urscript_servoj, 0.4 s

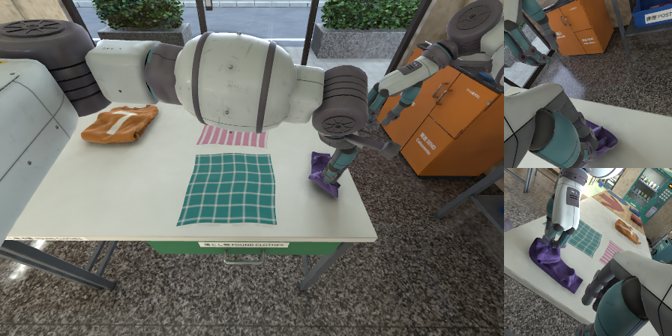R joints 126 63 -90 84 126 -80 -73, 743 -377 937, 0 1 -100, -3 100 1, 31, tips 21 32 153, 30 83 155, 6 84 154. L joints 127 15 -95 114 67 -70 60, 575 -209 873, -12 11 -99, -72 68 16, 0, tips 19 -51 153, 30 -60 154, 6 -63 155. Torso joints 326. Base. Head 0 48. Camera 245 0 1274, 67 0 -74, 0 -100 0
servoj([2.2006, 1.0915, -1.5646, 1.4622, 2.2016, -1.3996, -1.2746]) # right
rq_move(189) # right
set_thumb([0.021, 0.032, 0.153]) # right
set_index([0.030, 0.083, 0.155]) # right
set_middle([0.006, 0.084, 0.154]) # right
servoj([2.2128, 0.2610, -1.6603, 1.9813, 1.1687, -1.2191, 1.0534]) # left
rq_move(255) # left
set_thumb([0.019, -0.051, 0.153]) # left
set_index([0.030, -0.060, 0.154]) # left
set_middle([0.006, -0.063, 0.155]) # left
set_torso([0.326])
set_base([0.000, 0.000, 0.0000])
set_head([0.0026, 0.8384])

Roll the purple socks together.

set_index([0.030, 0.084, 0.154]) # right
servoj([2.2242, 0.2388, -1.6529, 1.9403, 1.2279, -1.2519, 1.0326]) # left
rq_move(254) # left
set_thumb([0.026, -0.083, 0.138]) # left
set_index([0.028, -0.038, 0.143]) # left
set_middle([0.007, -0.051, 0.149]) # left
set_base([0.000, 0.000, 0.0002])
